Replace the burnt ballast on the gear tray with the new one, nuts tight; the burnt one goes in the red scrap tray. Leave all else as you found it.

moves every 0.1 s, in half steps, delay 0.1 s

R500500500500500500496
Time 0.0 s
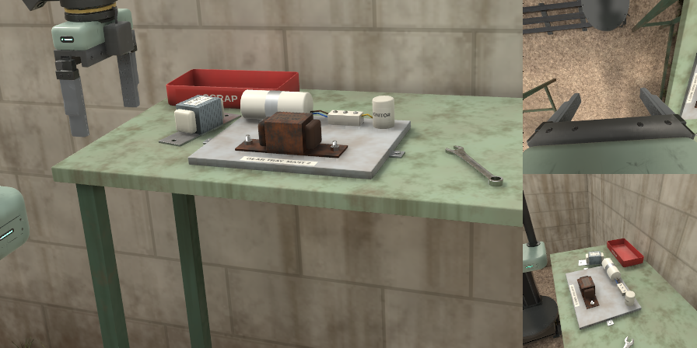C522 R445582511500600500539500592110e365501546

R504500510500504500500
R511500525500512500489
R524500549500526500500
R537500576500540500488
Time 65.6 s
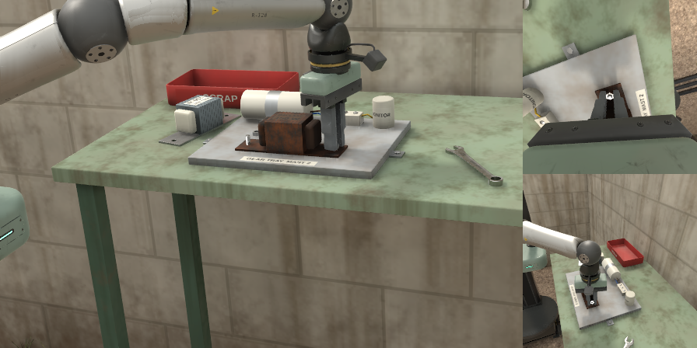C522 R521623582500600500449500414012e438560547

R500500500500396500500
R500500500500436500500
R500500500500478500500
hold
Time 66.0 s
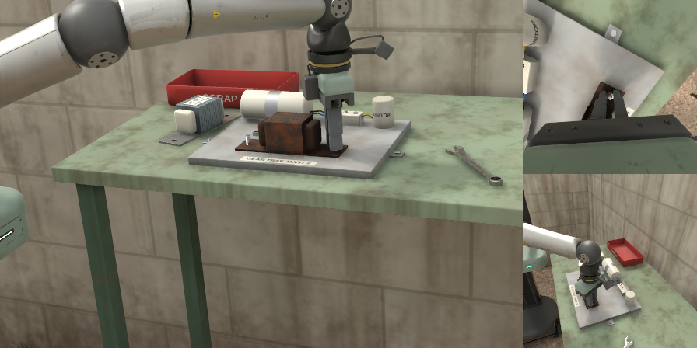C522 R521623581500600500517500401012e438561546

hold
R500500500500500500510
R500500500500500500508
hold
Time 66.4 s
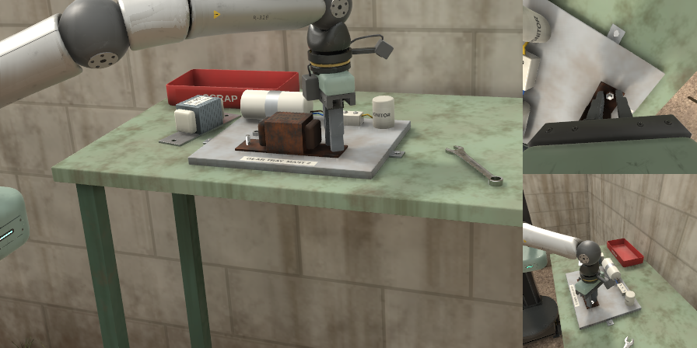C522 R521623581500600500519500402022e438561546

hold
R500500500500526500500
R500500500500572500500
R500500500500602500500
R500500502500612500500e500496506
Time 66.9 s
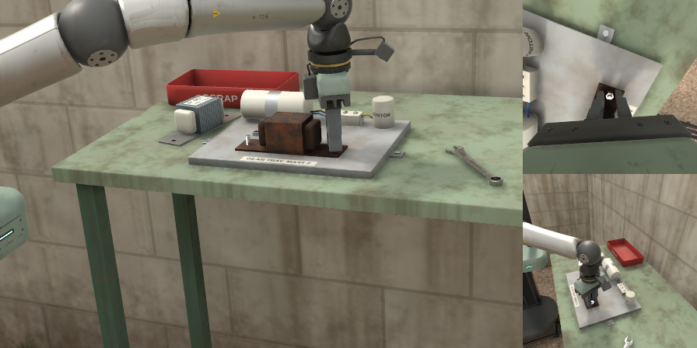C522 R521623581500600500492500400020e438560546

R500498500500614500500
R500500498500612500500
R500500500500612500500
R500500500500614500500
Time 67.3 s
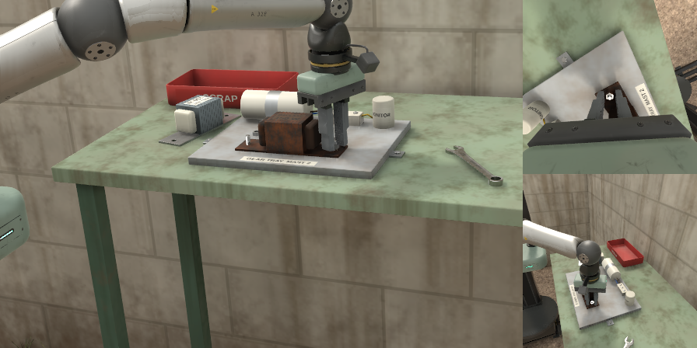C522 R521623581500600500419500441020e437558548

R500500500500614500500
R500500500500612500500
R500500500500612500500
R500498500500612500500
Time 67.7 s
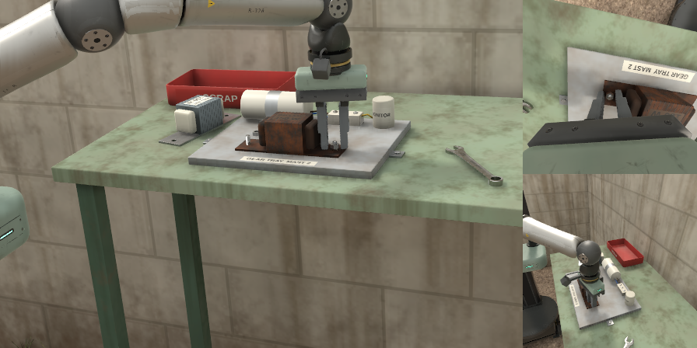C522 R521623581500600500403500524020e436556551

R500500500500614500500e498496506
R500500502500612500500
R500500498500612500500
R500500500500612500500
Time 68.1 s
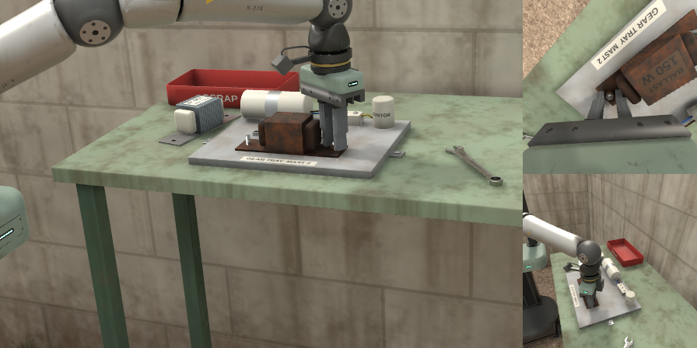C522 R521623581500600500456500590020e436555554

R500502500502612500500
R500500502502612500500
R500498500500614500500
R500500500500614500500
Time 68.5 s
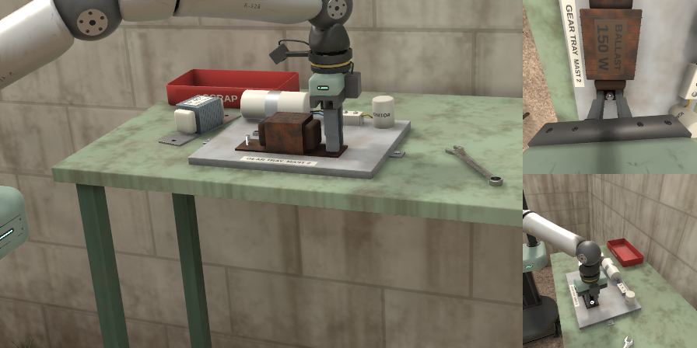C522 R521623581500600500541500591020e435553557

R500500500500612500500
R500500500500612500500
R500500500500612500500
R500500500500612500500e498498510
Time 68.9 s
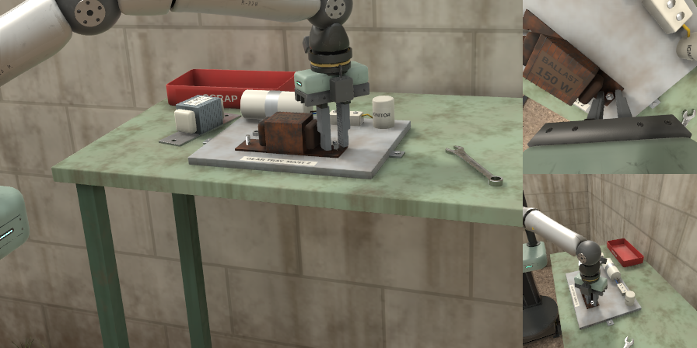C522 R521623582500600500596500527020e434552561

R500500500500588500480
R500500500500542500500
hold
hold
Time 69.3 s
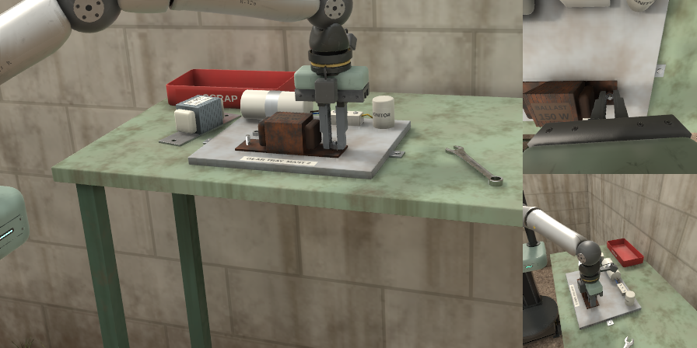C522 R521623581500600500594500467012e434551563

R500500500500472500500
R500500500500426500500
R500498500500398500500
R500498500500388500500
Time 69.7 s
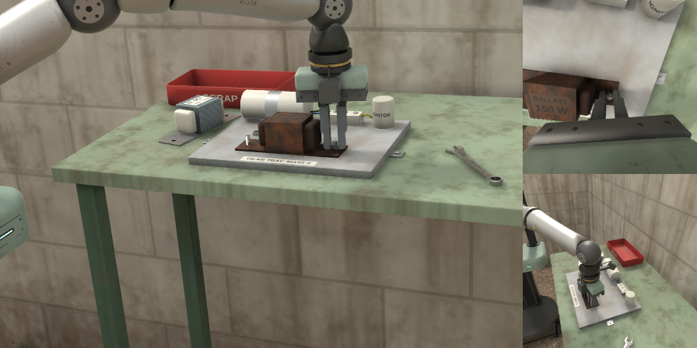C522 R521623581500600500600500493012e434552562

R500498500500388500500
R500498500500388500500
R500498500500386500500
R500500500500386500500
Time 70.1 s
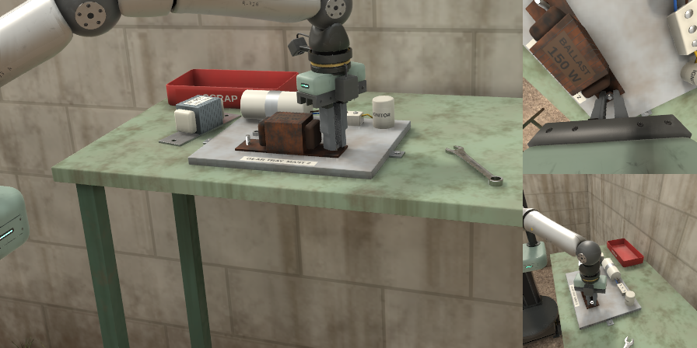C522 R521623581500600500570500571012e434552558

R500500500500388500500e505510480
R500500500500388500500
R500500500500388500500
R500500500500388500500
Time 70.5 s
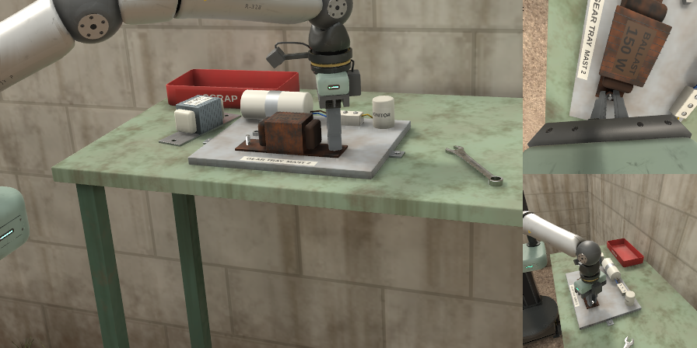C522 R521623581500600500491500600012e435554555

R500500500500386500500
R500500500500386500500
R500500500500388500500
R500500500500388500500
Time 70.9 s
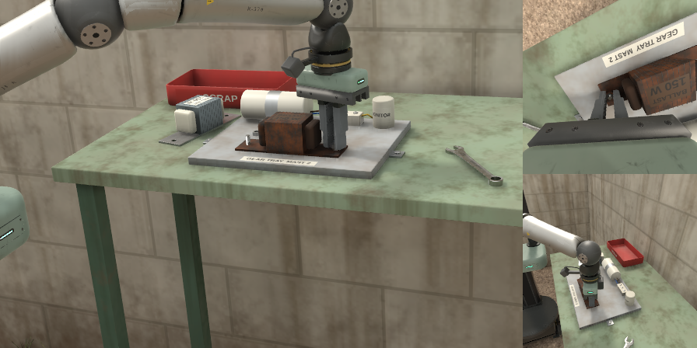C522 R521623581500600500418500557012e436556552

R500500500500388500500
R500498500500388500500e505512484
R500498500500386500500
R500498500500386500500
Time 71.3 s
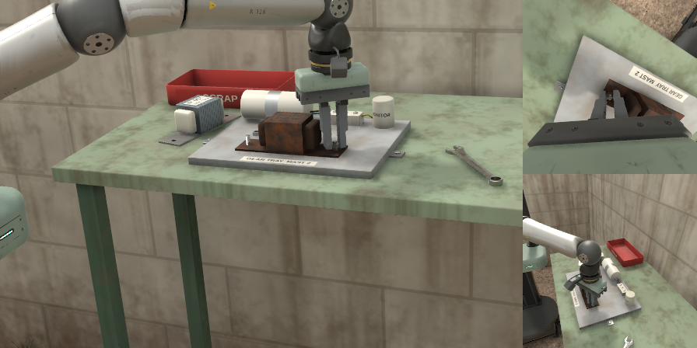C522 R521623581500600500404500474012e437558550

R500500500500388500500
R500498500500388500500
R500500500500388500500
R500500500502388500500
